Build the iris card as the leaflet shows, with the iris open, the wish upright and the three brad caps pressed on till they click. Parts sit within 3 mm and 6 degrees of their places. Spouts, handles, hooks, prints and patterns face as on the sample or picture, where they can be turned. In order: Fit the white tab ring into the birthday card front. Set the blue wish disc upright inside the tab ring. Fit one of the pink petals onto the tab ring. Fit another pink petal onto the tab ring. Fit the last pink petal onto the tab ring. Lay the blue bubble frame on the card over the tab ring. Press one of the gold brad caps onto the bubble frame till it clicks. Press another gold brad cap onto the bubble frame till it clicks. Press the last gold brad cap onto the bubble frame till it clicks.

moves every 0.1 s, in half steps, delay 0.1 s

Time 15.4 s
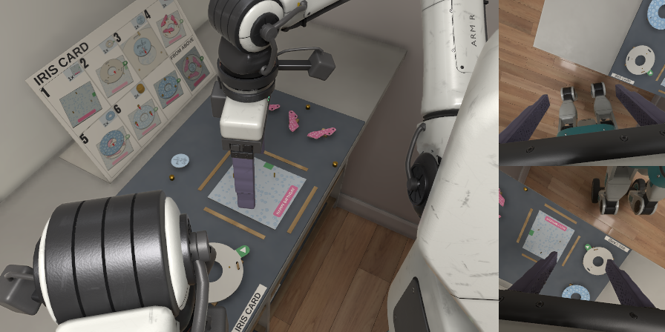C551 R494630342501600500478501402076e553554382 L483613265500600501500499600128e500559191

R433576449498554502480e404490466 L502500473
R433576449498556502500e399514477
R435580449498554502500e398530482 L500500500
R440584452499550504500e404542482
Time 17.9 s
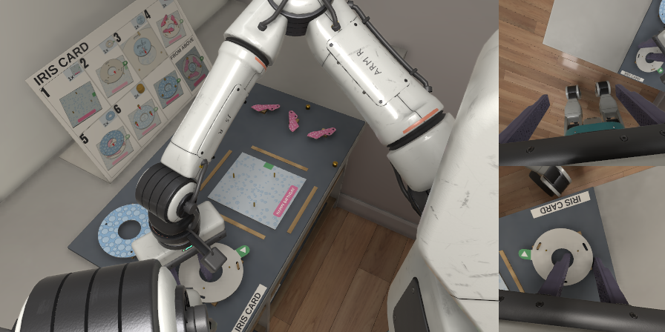C551 R471675324500600500418500443041e512569374 L483613260500600500500500600128e501558188

R500500500500500500497
hold
hold
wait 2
R502482502500498500500
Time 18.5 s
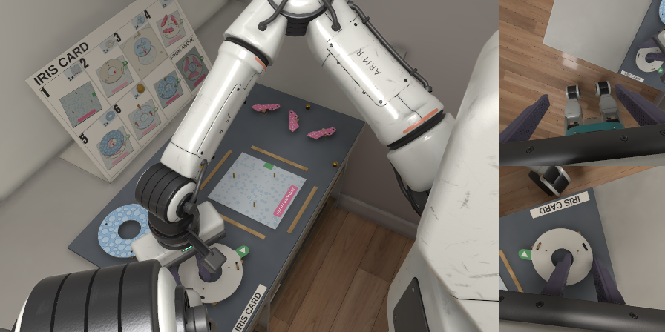C551 R471675324500600500418500443040e512569374 L484613260500600500500500600128e501558188

R503464505
R511448524500492500500
R523442548500486500500
R535458576500480500500
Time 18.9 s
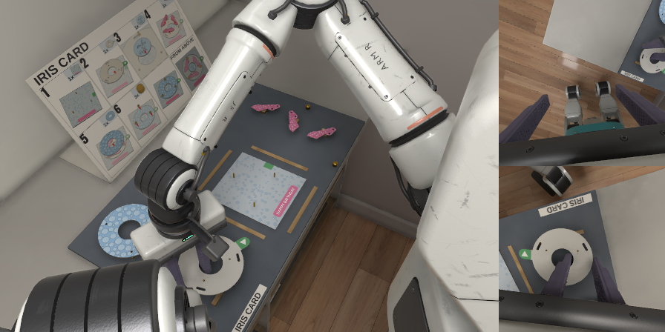C551 R472666328499600500421499439040e521567380 L483613260500600500500500600128e501558188

R543480593502478498500
R547494600502476498500e590564572
R547500602502474500500
R549504600502476500500
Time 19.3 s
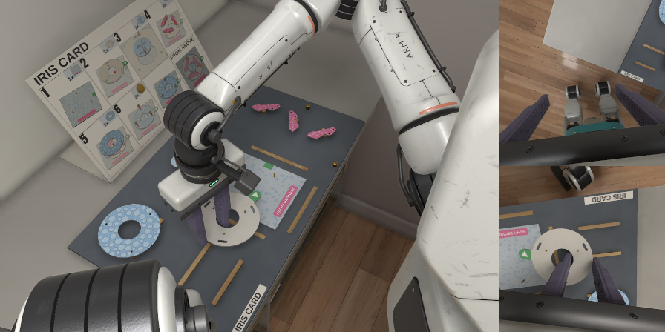C551 R482661348500600499432499426040e542581396 L483613260500600500500500600128e501559188

R545508594504478499500
R539526582504480499500
R531542565502484498500e544644505
R519542539503492497500e523588495
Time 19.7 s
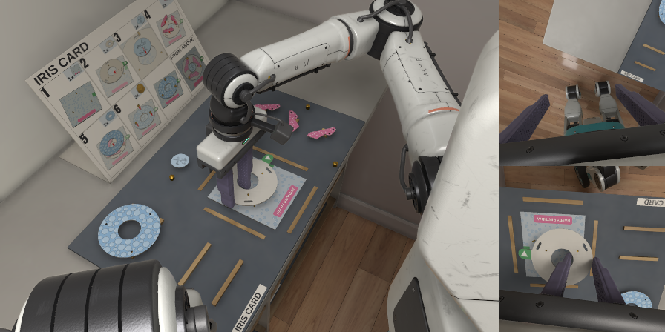C551 R491665366499600498446498416040e558614402 L484613260500600500500500600128e501559188

R508532517e507528496
R501516504504498499500e504502501
Re502496502
hold
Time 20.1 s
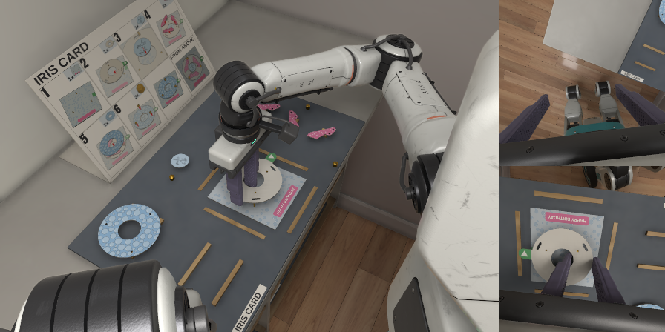C551 R493671369500600500448500414040e559618402 L483613260500600500500500600128e501558188

R500500500
hold
R502502498
R502504498500498500500
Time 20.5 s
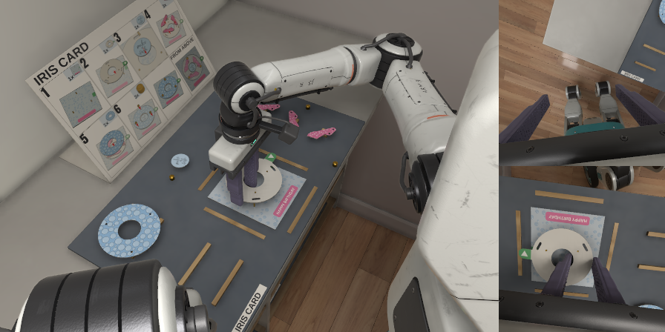C551 R493671369500600500448500415040e559617402 L483613260500600500500500600128e501558188

R502506498
R500506500
R500506500
R500508500500498500500
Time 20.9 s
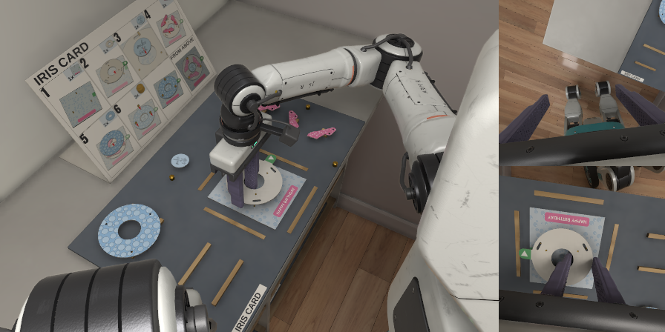C551 R493672369500600500449500414040e559618402 L484613260500600500500500600128e501558188

R500510500
R502512500500496500500
R502514500
R500512500
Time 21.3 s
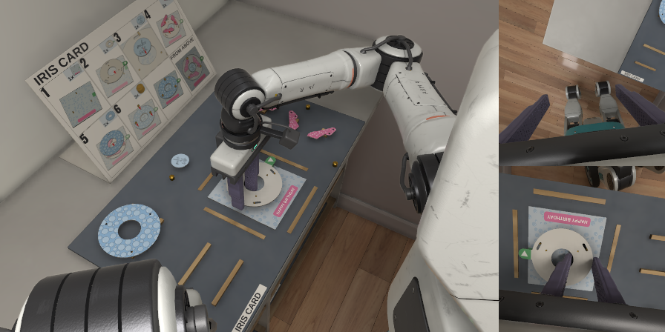C551 R493674369500600500451500413040e560619401 L484613260500600500500500600128e501558188

R500508500500498500500
hold
hold
R500502500500500500504
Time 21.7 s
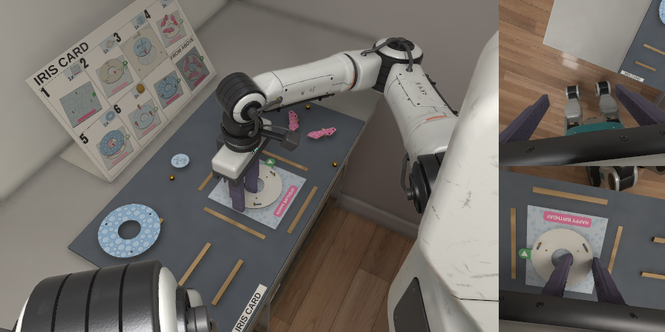C551 R493675369500600500452500412040e560619401 L484613260500600500500500600128e501558188

R500500500
hold
hold
hold
hold
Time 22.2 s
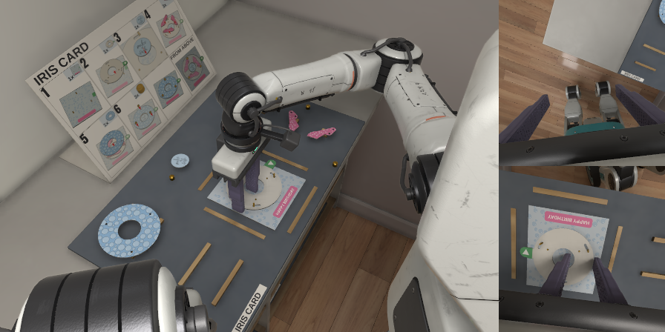C551 R493675369500600500452500412044e560619401 L484613260500600500500500600128e501558188

hold
R500500498500500500497
hold
R500500498
R500500498500500500497
hold
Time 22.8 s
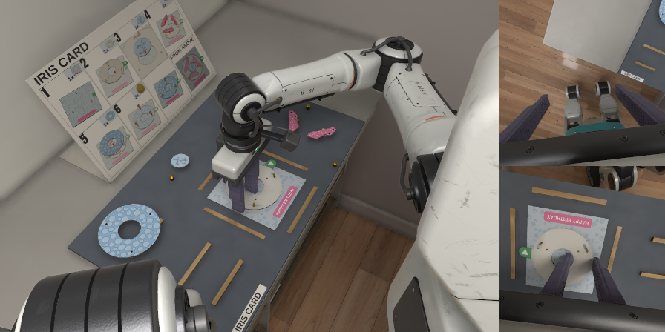C551 R493675368500600500452500412040e559619401 L484613260500600500500500600128e501558188

hold
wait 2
R500500500500496500500
R502500500500494500500
R502500500500496500500
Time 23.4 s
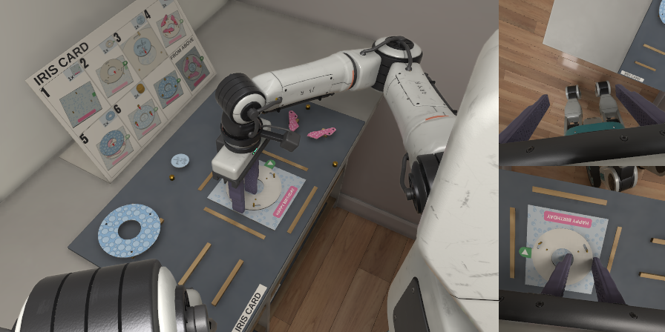C551 R493675368500600500454500411040e560619401 L484613260500600500500500600128e501558188

hold
hold
R500500500500500500504
hold
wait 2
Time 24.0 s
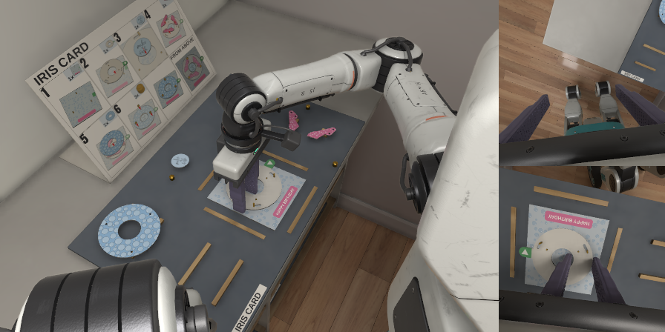C551 R493675368500600500454500411044e560619401 L484613260500600500500500600128e501558188

hold
hold
R500482500
R497462503500504500500
R475446516500514500500
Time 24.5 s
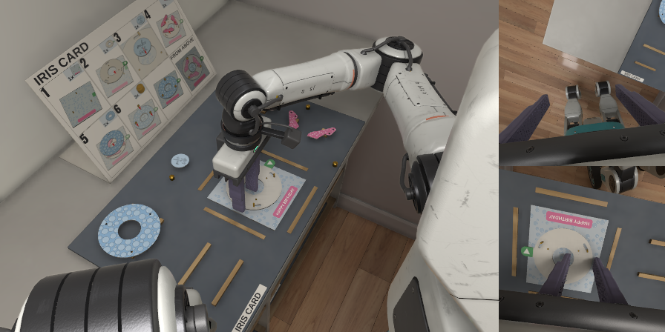C551 R492670369500600500452500412044e559618402 L484613260500600500500500600128e501558188

R452444533500524500500
R429460549500534500500e462366496
R414480558500540500500e445368482
R407494562500540500500
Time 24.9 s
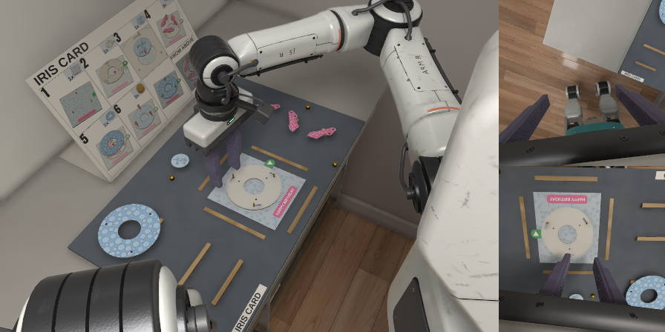C551 R479663379501600500434501425044e550591401 L484613260500600500500500600128e501558188

R405502562498538502500
R411512559498534502500
R423520552500528502500
R454526531500518502500
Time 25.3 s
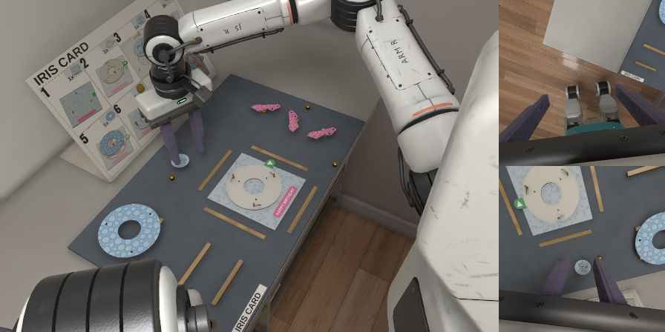C551 R460664391501600500417501445044e532580393 L483613260500600500500500600128e501558188

R484528512500508502500
R499520504
hold
R502502500
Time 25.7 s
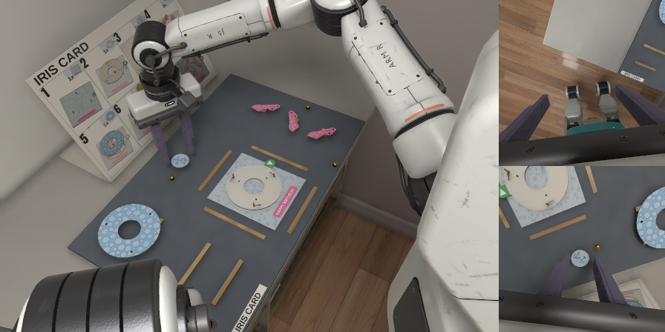C551 R458668393500600500415500448044e530581392 L483613260500600500500500600128e501558188

hold
hold
hold
R503516503500484500500
R503532505500470500500
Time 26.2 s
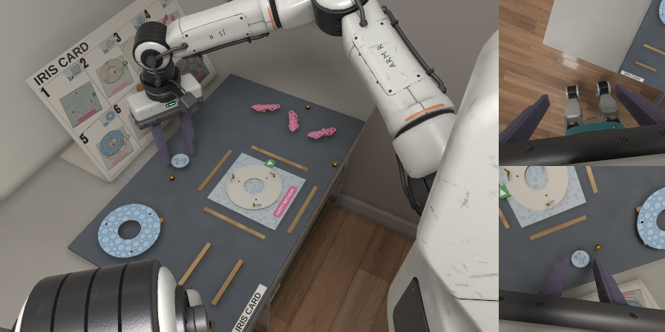C551 R458669393500600500416500446044e530582392 L483613260500600500500500600128e501558188

R503532503500478500500
R500522502500492500500
R500512500
hold
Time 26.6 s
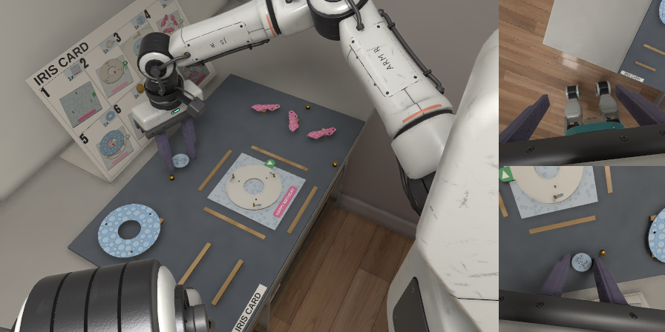C551 R458675393500600500424500436044e529584393 L484613260500600500500500600128e501558188

hold
R500498500500500500497
R500500500500500500496
R500500500
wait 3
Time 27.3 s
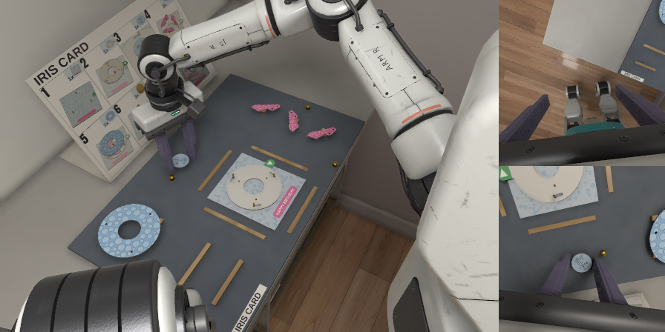C551 R458675393500600500424500436040e529584393 L484613260500600500500500600128e501558188

R500500500500500500497
hold
hold
hold
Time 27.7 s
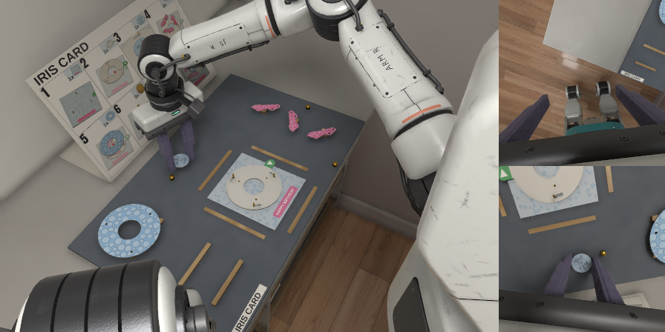C551 R458675393500600500424500436038e529584393 L484613260500600500500500600128e501558188

R500486500
R504468499500502500500
R519452492500510500500
R539446483500518500500
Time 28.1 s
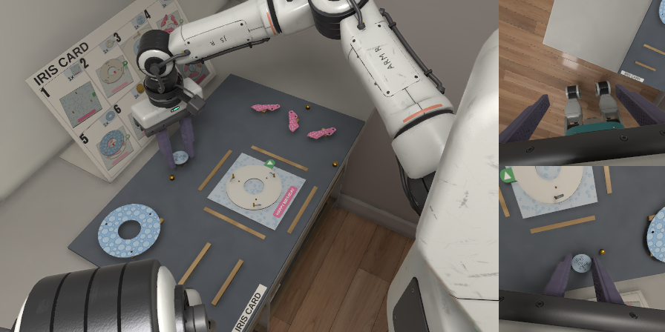C551 R459670393500600500422500437037e533582393 L483613260500600500500500600128e501558188

R564460474500524500500
R582480465500528498500e583540535
R588492464500530498500e582572535
R586500464500532498500e572620531
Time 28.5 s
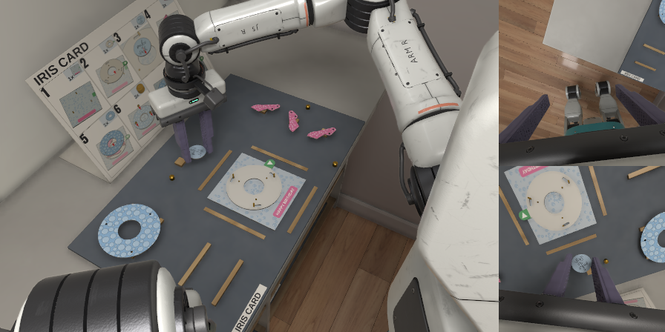C551 R474663387499600500412500453037e550590400 L484613260500600500500500600128e501558188

R580506462500528498500e553662517
R574508465500526498500e536652498
R569516470500526498500e534602488
R561536478501522496500e543560490
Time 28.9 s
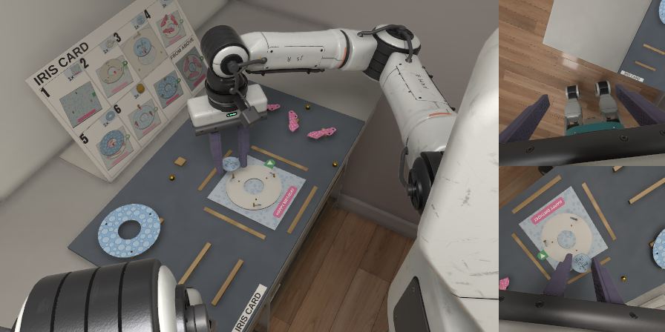C551 R492664378498600500403498474037e560621401 L483613260500600500500500600128e501558188

R542544487501516496500e538530494
R521536493500510498500e524508497
R506524499e512498499
R502512500500500498500
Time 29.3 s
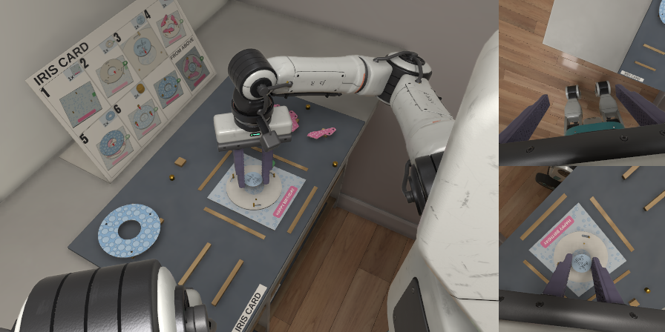C551 R497672376499600500402499483037e566625400 L484613260500600500500500600128e501558188

hold
hold
R500502502
R500504502e502494502
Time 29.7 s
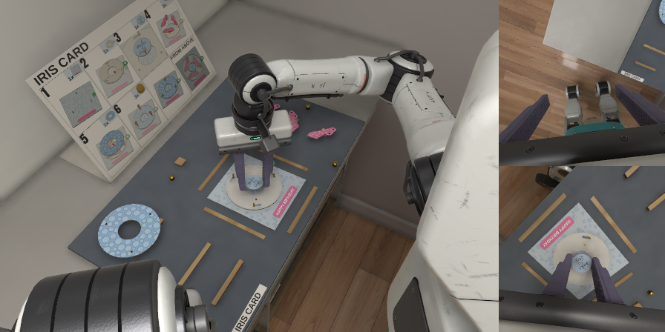C551 R497672376500600500402500482037e566625400 L484613260500600500500500600128e501558188

R500510500e507490503
R500514498e504492501
R500512500e506496501
Re502500500
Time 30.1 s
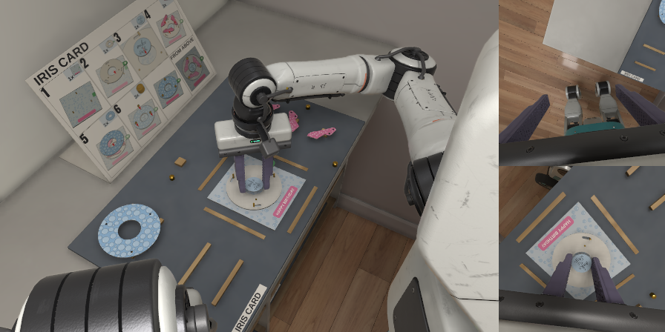C551 R498675376500600500402500482037e567623400 L484613260500600500500500600128e501558188

R498500500
hold
R500500500500500500505
hold
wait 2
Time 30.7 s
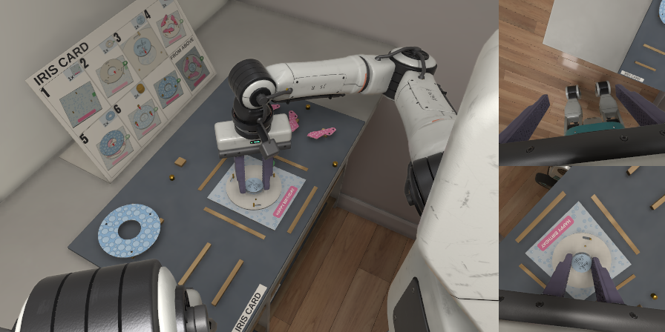C551 R497675376500600500402500482037e566623400 L484613260500600500500500600128e501558188

hold
hold
hold
hold
R500484500500502500500
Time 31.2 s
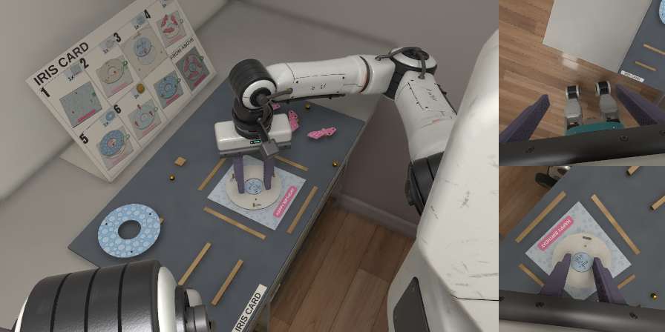C551 R497675376500600500402500482042e566623400 L483613260500600500500500600128e501558188

R501464504500508500500
R503448522500528500500
R508442545500548500500e509492502
R514456573500566500500e521484502
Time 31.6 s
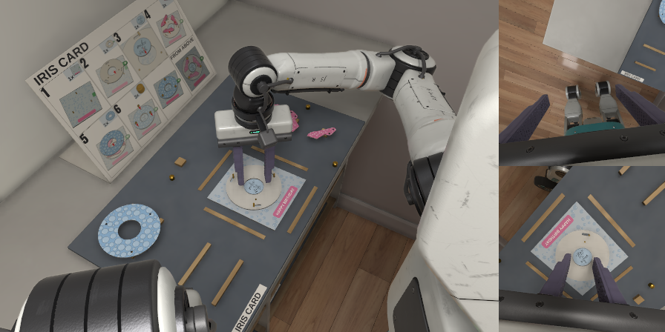C551 R498666379500600500400500497042e566622401 L483613260500600500500500600128e501558188

R517478595500576500500e531488499
R516492601500582500500
R516498601500584500500
R518500599502584498500e508502498
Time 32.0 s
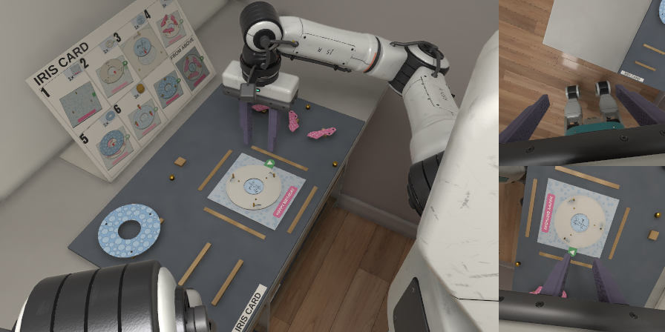C551 R501661399500600499415500553042e571623400 L484613260500600500500500600128e501558188

R518500599502584498500e506492501
R517502603502582500500e502490502
R517508603502578500500e497490503
R515518595502568500500
